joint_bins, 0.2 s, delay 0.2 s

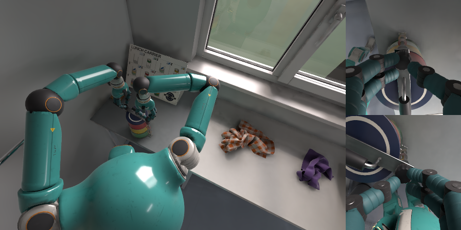R joints 86 70 -53 130 106 -98 -162, 321 -182 234, -1 0 -100, -44 -90 0, 7, tips 0 -13 145, 12 12 146, -12 11 146. L joints 139 14 -123 69 153 -65 172, 447 -101 233, 0 -1 -100, 47 -88 1, 10, tips 0 14 145, 12 -13 147, -12 -13 147. Torso joints 484. Base. Camera -151 -88 997, 47 -24 -85, -41 -91 4

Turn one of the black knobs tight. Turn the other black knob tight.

131 130 123 127 128 132 188 21 128 128 128 128 128 128 128 128 128 117 135 148 130 101 122 81 21 128 128 128 128 128 128 128 128 128 128 128 128 128
